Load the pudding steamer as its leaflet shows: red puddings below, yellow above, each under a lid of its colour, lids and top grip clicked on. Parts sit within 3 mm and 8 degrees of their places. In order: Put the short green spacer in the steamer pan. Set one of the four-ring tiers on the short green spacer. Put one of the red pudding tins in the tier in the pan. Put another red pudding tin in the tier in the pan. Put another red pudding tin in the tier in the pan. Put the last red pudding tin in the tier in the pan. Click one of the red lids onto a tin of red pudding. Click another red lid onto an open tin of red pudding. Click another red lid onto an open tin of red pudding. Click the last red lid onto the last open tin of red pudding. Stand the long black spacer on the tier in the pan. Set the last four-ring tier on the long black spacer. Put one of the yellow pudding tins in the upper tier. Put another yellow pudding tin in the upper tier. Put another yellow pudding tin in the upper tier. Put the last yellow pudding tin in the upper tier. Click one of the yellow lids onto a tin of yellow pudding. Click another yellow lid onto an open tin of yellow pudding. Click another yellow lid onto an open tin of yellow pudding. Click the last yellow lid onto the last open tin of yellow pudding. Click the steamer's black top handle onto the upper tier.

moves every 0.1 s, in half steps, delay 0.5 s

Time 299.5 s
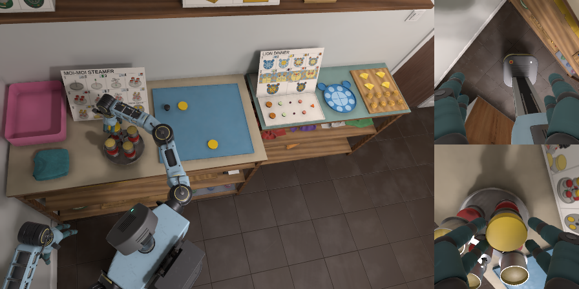C564 R417862441500600500525500597058t519463630i519538631m481537630r481463630e485808404 L396815288500600500555500584112t519566631i519434631m481434631r481566631e391779214

R638472499500504500500
R656506499e648514511
R662530500499504498500
R663540498
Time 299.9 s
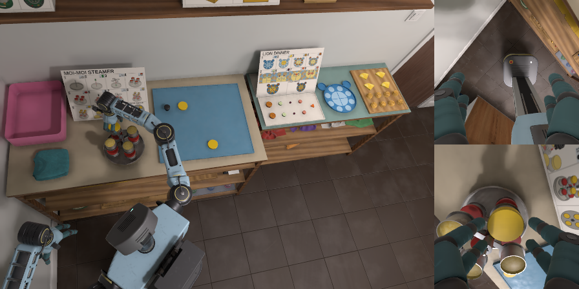C564 R420854441500600500525500597058t519463631i519538631m481537631r481463631e488805405 L396815288500600500555500584112t519566631i519434631m481434631r481566631e391779214

R663540498497504497500
R665540497
R665540497497504497500
R665540497
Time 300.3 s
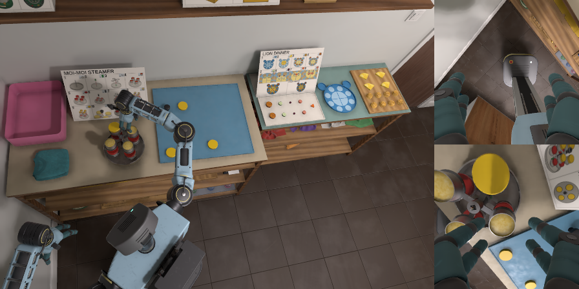C564 R445852441499600501527499596058t519463631i519538631m481537631r481463631e514806408 L396815288500600500555500584112t519566631i519434631m481434631r481566631e391779214

R665540497499504498500
R665540497e593548424
R665538497499504498500e582546420
R662540497e571542419
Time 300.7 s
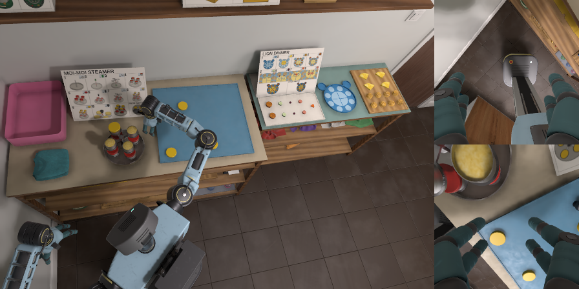C564 R472859441499600501529499596058t519463631i519538631m481537631r481463631e537815401 L396815288500600500555500584112t519566631i519434631m481434631r481566631e391779214

R662540497499504498500e561534420
R663540498
R665538497500504497500
R662538497
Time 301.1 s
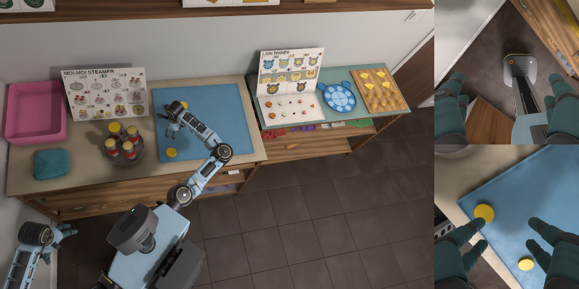C564 R500866442499600501530500595058t519463631i519538631m481537631r481463631e555823388 L396815288500600500555500584112t519566631i519434631m481434631r481566631e391779214

R644532497500504497500e526510447
R617526496
R573516496
R536508496
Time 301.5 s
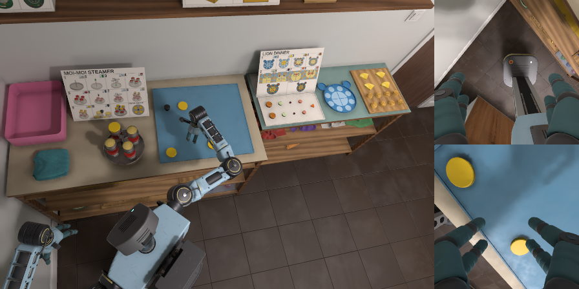C564 R528873442499600500532500595058t519463631i519538631m481537631r481463631e565828375 L396815288500600500555500584112t519566631i519434631m481434631r481566631e391779214

hold
hold
hold
R501526502
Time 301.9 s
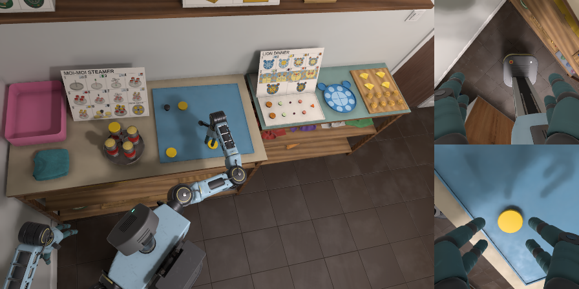C564 R549878442499600500534500594058t519463631i519538631m481537631r481463631e568829368 L396815288500600500555500584112t519566631i519434631m481434631r481566631e391779214

R501552504
R500570503
R498568501
R499558498e496516501
R500544497
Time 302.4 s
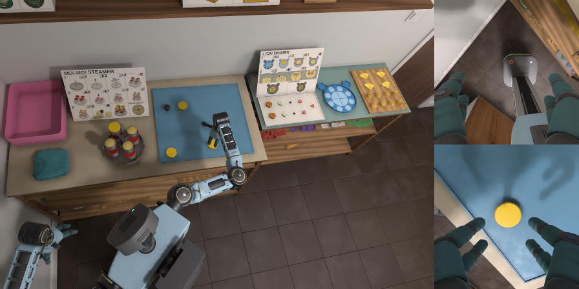C564 R550878442500600500534500594058t519463631i519538631m481537631r481463631e568829368 L396815288500600500555500584112t519566631i519434631m481434631r481566631e391779214

R500532497
R500520497
R500512497
hold
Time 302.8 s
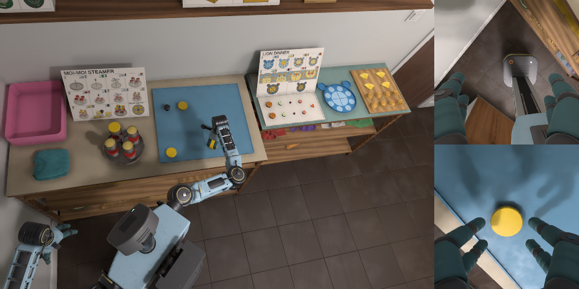C564 R550890443500600500534500594058t519463631i519538631m481537631r481463631e567831369 L396815288500600500555500584112t519566631i519434631m481434631r481566631e391779214

hold
hold
Rt500505500i500495500m500495500r500505500
hold
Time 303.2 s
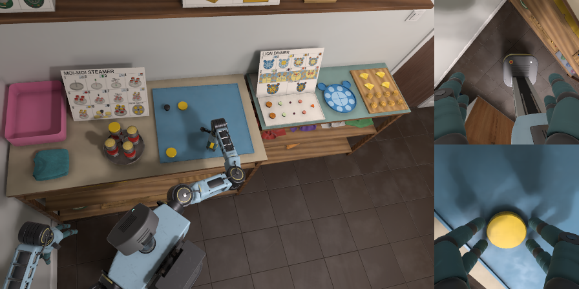C564 R550896443500600500534500594058t519463631i519538631m481537631r481463631e567832369 L396815288500600500555500584112t519566631i519434631m481434631r481566631e391779214

Rt500505500i500495500
Rt500504500i500495500m500495500r500505500
Rt500501500i500498500m500498500r500502500
Rt500513497i500480496m500479495r500520495
R496496498500498500500t500524492i500465487m500464487r500536487
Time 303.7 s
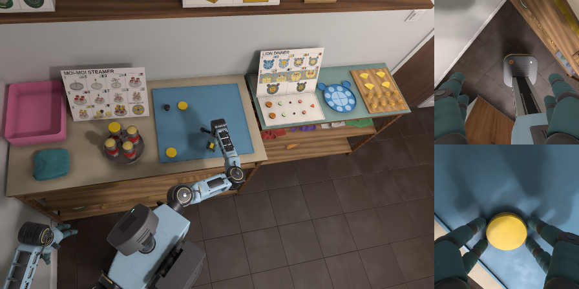C564 R550896443500600500534500594052t519466631i519535631m481535631r481465631e567832368 L396815288500600500555500584112t519566631i519434631m481434631r481566631e391779214

R478478495500494500500t500526491i500462485m500463485r500537485
R451460492500488500500t499519495i500471490m500472490r500527491
R409462485500480500500t499511498i500481495m500482495r500516496
R374476478500472500500t499504500i500492498m500493498r500506499e489494525
R350490474500466500500t499500501i500498500m500499500r500499500e481498537
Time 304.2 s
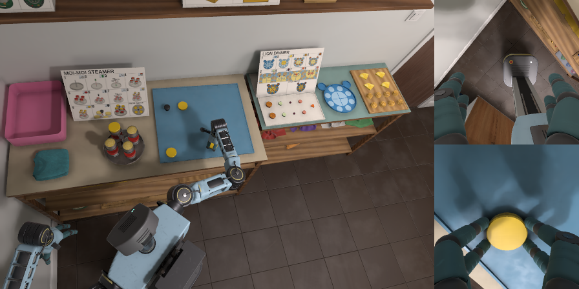C564 R550896443500600500534500594043t519471631i519530631m481529631r481471631e567832368 L396815288500600500555500584112t519566631i519434631m481434631r481566631e391779214

R343496472498464501500t499501500r500501500e473496549
R341496472498464501500t499504499i500495499m500496499r500504499e463488562
R341496472498464501500t500508498i500490498m500491498r500509498e457484567
R341496472500464503500i500488498m500489498r500511498
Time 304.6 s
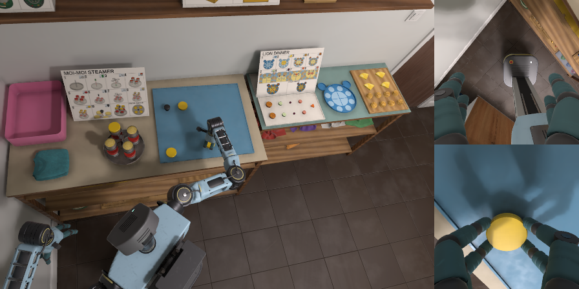C564 R540891441501600500526499597041t519471630i519529631m481528631r481472631e567830370 L396815288500600500555500584112t519566631i519434631m481434631r481566631e391779214

R343490472500464503500t500508499
R353464475500466503500t500507499r500509499
R364432476500468503500t499506499i500490498m500491498r500508499
R378404477500472503500i500491498r500507499
